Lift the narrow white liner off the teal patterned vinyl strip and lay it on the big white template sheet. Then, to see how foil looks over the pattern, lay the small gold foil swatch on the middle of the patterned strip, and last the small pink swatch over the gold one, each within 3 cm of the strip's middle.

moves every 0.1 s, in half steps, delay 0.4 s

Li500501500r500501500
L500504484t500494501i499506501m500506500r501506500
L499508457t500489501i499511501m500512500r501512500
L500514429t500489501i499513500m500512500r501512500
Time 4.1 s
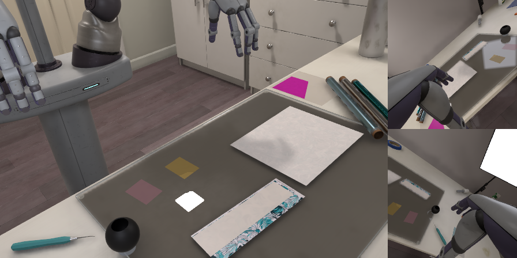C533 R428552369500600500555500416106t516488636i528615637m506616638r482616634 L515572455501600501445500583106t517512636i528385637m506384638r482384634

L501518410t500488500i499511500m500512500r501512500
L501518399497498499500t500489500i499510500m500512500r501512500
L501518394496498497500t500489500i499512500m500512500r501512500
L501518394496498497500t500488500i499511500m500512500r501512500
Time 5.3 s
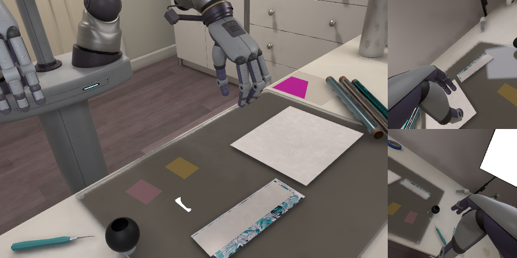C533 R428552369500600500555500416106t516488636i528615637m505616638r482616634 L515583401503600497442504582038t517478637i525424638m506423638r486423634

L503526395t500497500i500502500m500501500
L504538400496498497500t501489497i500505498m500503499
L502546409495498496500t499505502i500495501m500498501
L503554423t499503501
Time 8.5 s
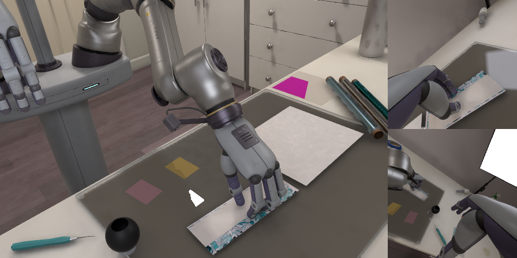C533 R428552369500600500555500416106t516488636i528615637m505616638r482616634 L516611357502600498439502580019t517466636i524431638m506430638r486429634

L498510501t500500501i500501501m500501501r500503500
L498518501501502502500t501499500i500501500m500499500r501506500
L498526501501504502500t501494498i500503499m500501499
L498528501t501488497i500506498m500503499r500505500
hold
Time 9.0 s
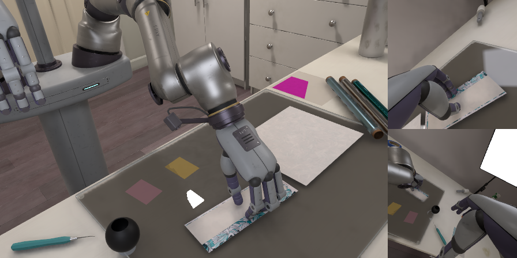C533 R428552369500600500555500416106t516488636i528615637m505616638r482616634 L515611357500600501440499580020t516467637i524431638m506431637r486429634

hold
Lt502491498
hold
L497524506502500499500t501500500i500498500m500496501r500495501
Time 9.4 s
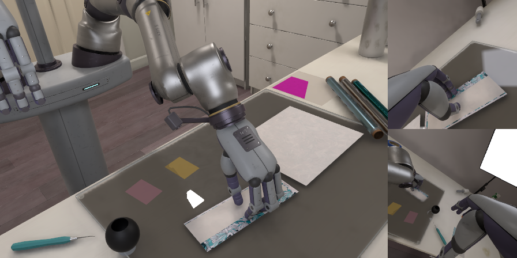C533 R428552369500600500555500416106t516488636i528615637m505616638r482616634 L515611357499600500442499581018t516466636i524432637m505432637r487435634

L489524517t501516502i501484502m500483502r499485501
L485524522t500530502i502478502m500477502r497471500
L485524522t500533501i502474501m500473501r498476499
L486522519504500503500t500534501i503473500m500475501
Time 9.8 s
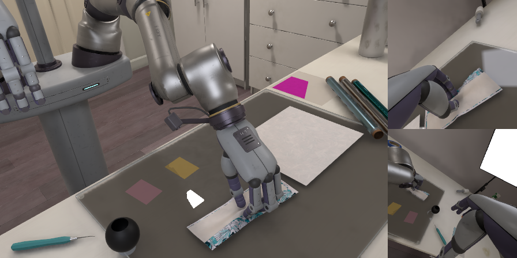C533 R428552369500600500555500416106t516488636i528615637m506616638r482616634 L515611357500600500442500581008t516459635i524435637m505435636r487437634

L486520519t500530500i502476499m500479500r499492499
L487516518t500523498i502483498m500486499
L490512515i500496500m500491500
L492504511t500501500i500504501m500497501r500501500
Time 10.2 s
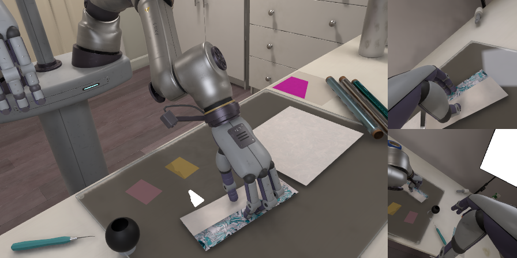C533 R428552369500600500555500416106t516488636i528615637m505616638r482616634 L513611360501600500442501581039t517474636i525420638m505417637r485412635

L495494507t500492502i499507502m500503502r500503500
L494482510t500490502m500506501
L491472512
L484478520i500502499r500497500
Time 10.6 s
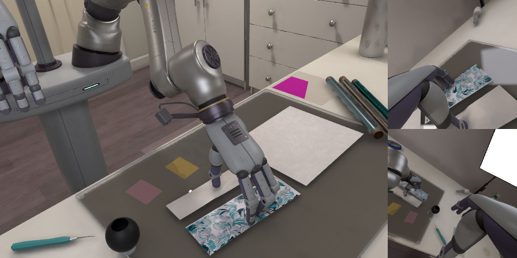C533 R428552369500600500555500416106t516488636i528615637m506616638r482616634 L510612363500600500442500581093t517506635i527396637m505397636r484404634

L475492530500500500500i500498499r500499500
L475498532t500498500i500499499
L478500526t500497500i500502500m500502500r500498500
L487502514t500498500m500501500r500498500
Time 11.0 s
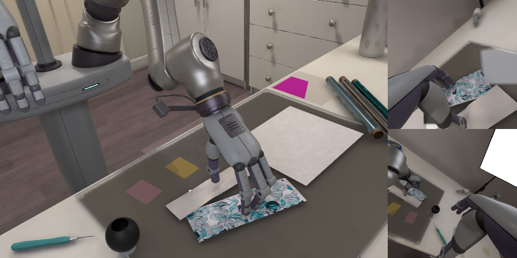C533 R428552369500600500555500416106t516488636i528615637m506616638r482616634 L509608365500600501442499581078t517496637i527402639m506401638r484407634

L495502507i500502500
Lt500499500i500501500m500501500
L500500500
hold
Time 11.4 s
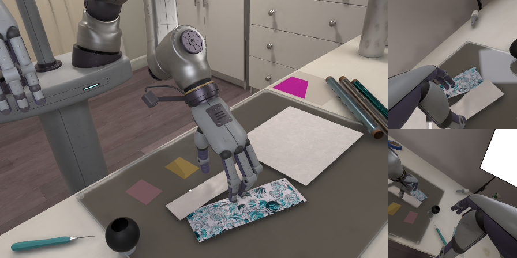C533 R428552369500600500555500416106t516488636i528615637m506616638r482616634 L504607371500600501442500581075t517494637i527403638m505403637r484405634

Lt500498500i500502500m500501500r500501500
L497502502t500493500i499507500m500506500r501507500
L496502505500498500500t500488500i499513500m500512500r501512500
L495504507500496500500t500488500i499512500m500512500r501512500
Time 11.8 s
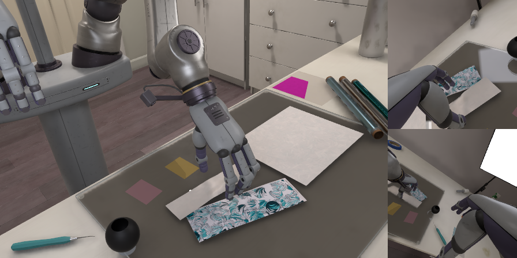C533 R428552369500600500555500416106t516488636i528615637m505616638r482616634 L504607371500600501442500581073t517493637i527404638m506403638r484404634

L495504507500496500500t500489500i499512500m500512500r501512500
L495504507500496500500t500490500i499512500m500512500r501512500
L495504507t500491500i499510500m500512500r501511500
L497508506500498500500t500491500i500505500m500505500r500505500
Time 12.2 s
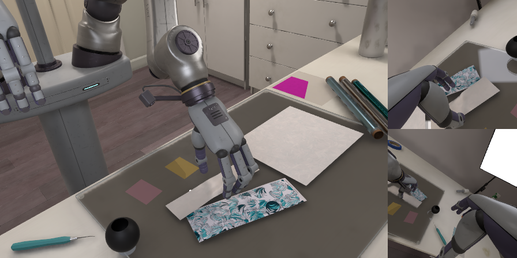C533 R428552369500600500555500416106t516488636i528615637m506616638r482616634 L503607372500600501441500581056t517485637i526414638m505411638r485412634

L499514503t500497500i500503500m500504500r500503500
L500520500t500497500m500502500
L500518500t500497499i500503500
Lt499500500i500501500r500503500
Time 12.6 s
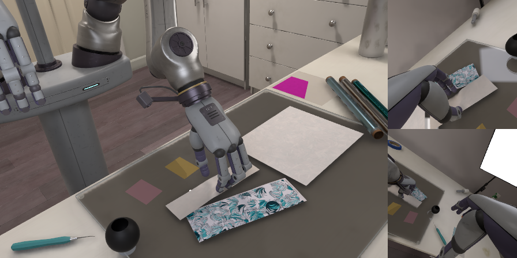C533 R428552369500600500555500416106t516488636i528615637m506616638r482616634 L502608373500600500439500579031t517474637i524427638m506426638r486426634

Lt500496499i500502500r500503500
L501508502t501488497i500506498m500503499r500505500
Lt501485497i499508498m500504499r500504500
Lt501491498i500505498m500502499
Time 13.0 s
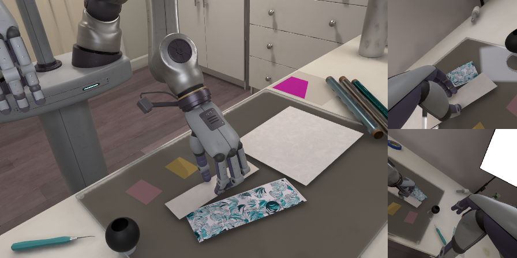C533 R428552369500600500555500416106t516488636i528615637m505616638r482616634 L502611373500600500439500579025t517470637i524429638m506428637r486428634

L500506500t501491498i500505499m500503500r500502500
L501506497t500492497i500505498m500504499r500503500
L503506494i500505499r500502500
L504506495t500493498i500504499m500503500r500502500
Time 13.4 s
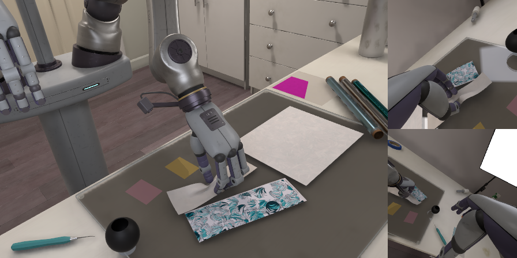C533 R428552369500600500555500416106t516488636i528615637m506616638r482616634 L502611373500600500439500579010t517460634i524435636m506431636r487433634

L503506496m500503500
Lt500493498r500502500
Lt500493498i500504499m500502500r500502500
L500504500t500493498m500502500
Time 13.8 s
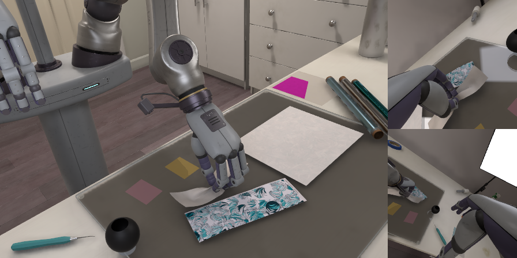C533 R428552369500600500555500416106t516488636i528615637m506616638r482616634 L503612373500600500439500579002t518456633i523440635m506434636r487435634

Lt501493498r500501500
Lt501492497i500505499m500503500r500502500
Lt500493498
L501502502t500494498i500504499m500502500
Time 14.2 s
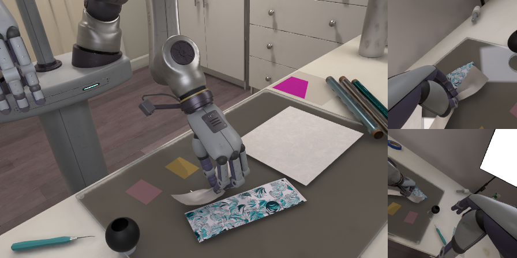C533 R428552369500600500555500416106t516488636i528615637m505616638r482616634 L503612372500600500439500579000t518455634i523439635m506436636r487437634

Lr500501500
L500502500m500502500r500501500
Lt500494498
Li500504499
Lr500501500
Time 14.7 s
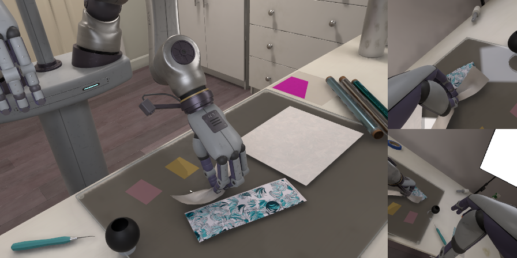C533 R428552369500600500555500416106t516488636i528615637m506616638r482616634 L503611372500600500439500579000t518455634i523440636m505438636r487440634

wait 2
L498484501
L498464501
L500450500
L500454500
L500470500
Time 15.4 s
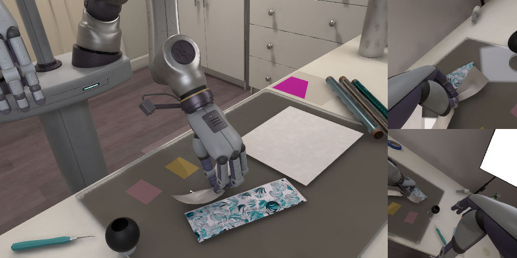C533 R428552369500600500555500416106t516488636i528615637m506616638r482616634 L503611372500600501439500579000t518455634i523440636m505438636r488441634

L500490500
hold
hold
L507480505
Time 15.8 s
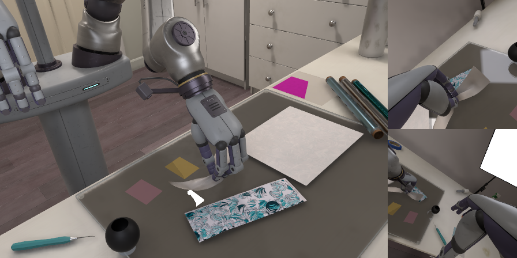C533 R428552369500600500555500416106t516488636i528615637m506616638r482616634 L503602372500600500439500579000t518455634i523440636m506438637r488441634

L519464514500498500500
L540468535500496500500
L558484555500494500500
L571492566500492500500
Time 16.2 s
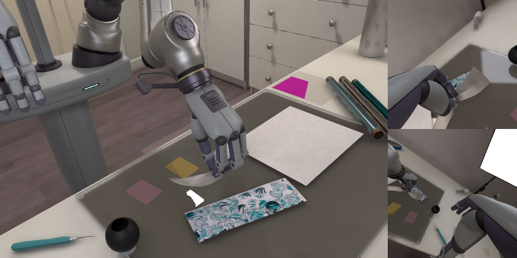C533 R428552369500600500555500416106t516488636i528615637m506616638r482616634 L503601372500600501439499579000t518455634i523440636m505438637r488441634

L574498567500490500500
L574500567501486502500
L572500568501486502500
L572500568500486500500
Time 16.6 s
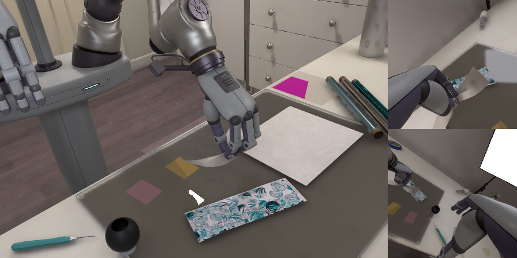C533 R428552369500600500555500416106t516488636i528615637m505616638r482616634 L513595381500600500436500577000t518455634i523440636m505438637r488441634

L575502568500484500500
L573506565500486500500
L568514561500488500500
L552536549502490499500
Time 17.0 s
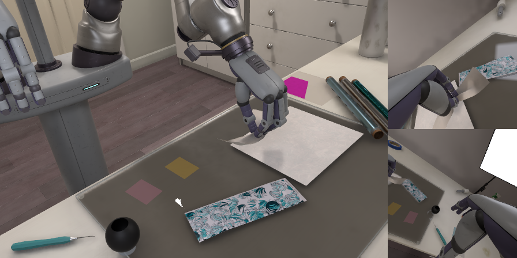C533 R428552369500600500555500416106t516488636i528615637m505616638r482616634 L529595396499600501429499570000t518455634i523440636m505438637r488441634

L534556532503492501500
L516562516
L505554504500498500500
L500544500
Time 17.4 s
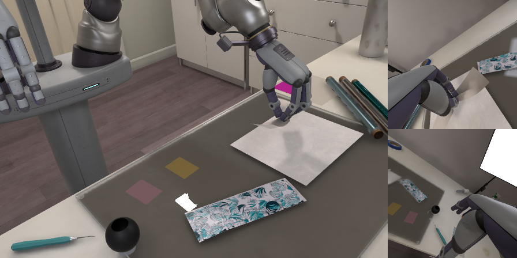C533 R428552369500600500555500416106t516488636i528615637m506616638r482616634 L542596409499600500423499563000t518455634i523440636m505438637r488441634

L500530500
L500514500
hold
Lt500494498
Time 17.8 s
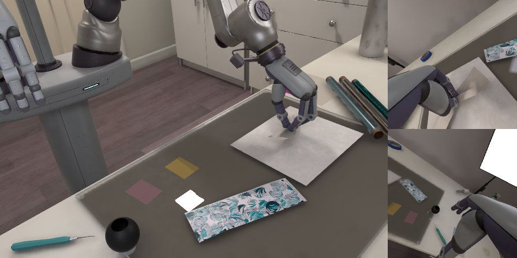C533 R428552369500600500555500416106t516488636i528615637m505616638r482616634 L547610413499600501420498560000t518455634i523440636m505438637r488441634

hold
hold
L491508505t500499500i500499500m500498501r500497500
L485508510t499508501i501492501m500492501r499490500
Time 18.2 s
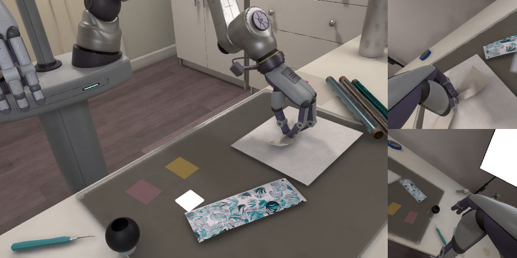C533 R428552369500600500555500416106t516488636i528615637m506616638r482616634 L547611413499600501420499560000t518455634i523441636m505439636r488441634

L483508511t499515503i501487502m500488502r499492499
L485506510t499515502i501487502m500489502r499491500
L490492508t499512502i501488502m500490502r499492500
L495472503i501490501m500493502
L494446497t500502500i500496500m500497501
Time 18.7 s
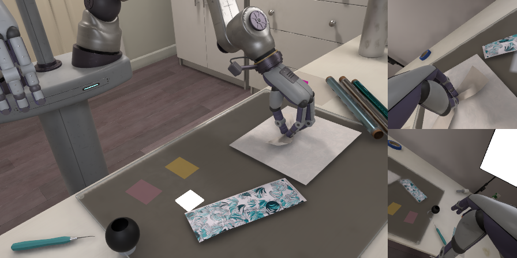C533 R428552369500600500555500416106t516488636i528615637m505616638r482616634 L546611414499600501420499560001t518456635i523439636m506437636r487438634

L483434494t500499500i500501500m500501500r500499500
L453450481500502500500i500503500
L422474468500504500500t500499500i500503500
L407490460500506500500m500501500
